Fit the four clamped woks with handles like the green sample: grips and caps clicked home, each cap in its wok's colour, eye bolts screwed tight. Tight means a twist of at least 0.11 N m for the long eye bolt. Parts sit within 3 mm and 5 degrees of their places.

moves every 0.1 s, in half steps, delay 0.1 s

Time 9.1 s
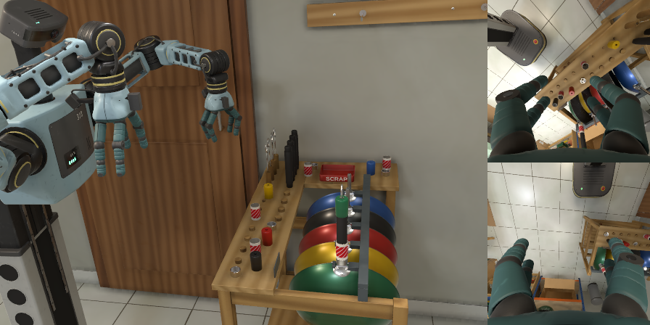C524 R438587464500600500515500599112t519434631i519566631m481566631r481434631e379561425 L478630601500600500585500553059t519538631i519462631m481462631r481538631e417574653

B537547423
B535545427
B533542432
B530539438
B526534444
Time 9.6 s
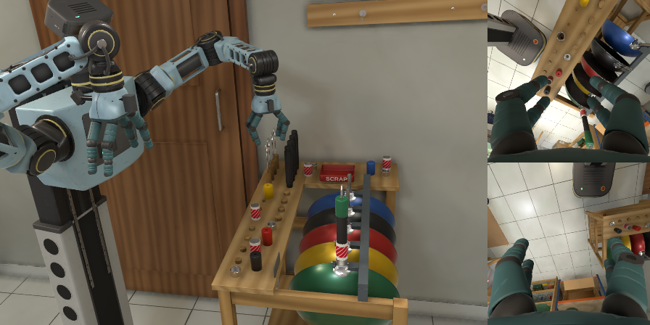C524 R437587465500600500541500591112t519434631i519566631m481566631r481434631e369561443 L512630585500600500596500529059t519538631i519462631m481462631r481538631e468574652

B522530451
B519526459
B515521467
B511515476
B507510485
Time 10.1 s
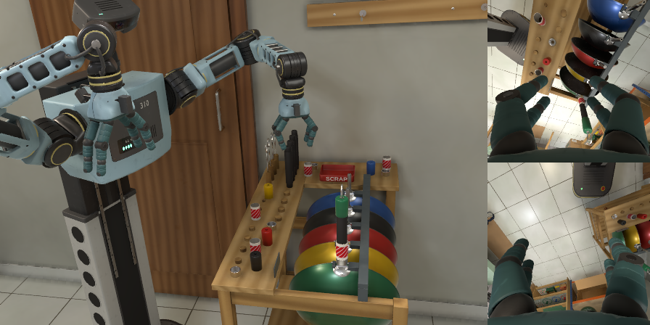C524 R436587465500600500555500584112t519434631i519566631m481566631r481434631e365561455 L529630573500600500599500513059t519538631i519462631m481462631r481538631e499574644

B503505493
hold
hold
hold
hold
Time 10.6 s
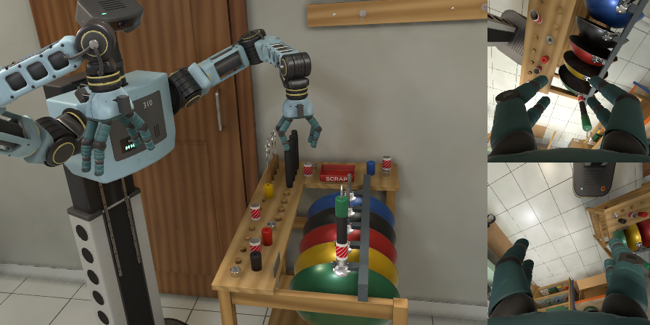C524 R435587465500600500557500582112t519434631i519566631m481566631r481434631e365561457 L530630571500600500599500511059t519538631i519462631m481462631r481538631e504574643

hold
hold
hold
hold
L489508493500504500500t500495500i500505500m500505500r500495500
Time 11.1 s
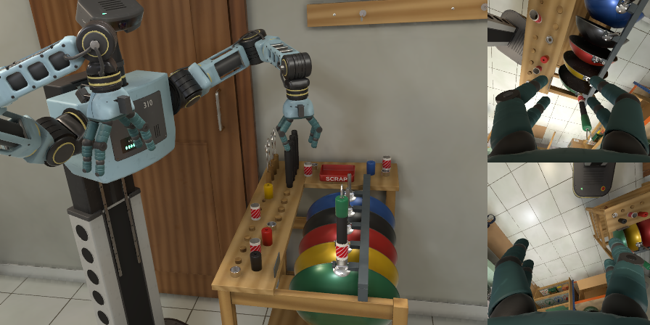C524 R436587465500600500557500582112t519434631i519566631m481566631r481434631e365561457 L531630571500600500599500511059t519538631i519462631m481462631r481538631e504574642

L479522484500508500500
L458546469500518500500t500495500i500505500m500505500r500495500
L440568454500526500500t500495500i500505500m500505500r500495500
L420590441500534500500t500499500i500502500m500502500r500498500
L407604430498538501500t500495499i500509498m500509498r500491498
